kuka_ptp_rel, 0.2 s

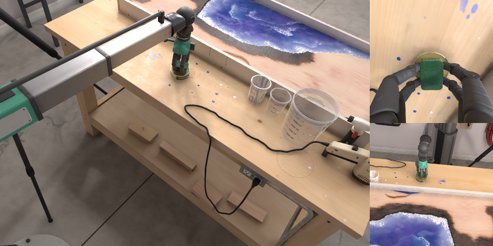R joints -40 233 262 0 -90 -28, 800 623 970, 0 0 -100, 37 93 0, 36, tips 18 -26 147, 18 27 147, -18 27 147, -18 -27 147. Torso joints 886. Camera 616 -393 1870, 14 60 -79, 99 -12 9

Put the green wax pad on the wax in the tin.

GRIP(21.3)
SET_torso({t1 -2.4})
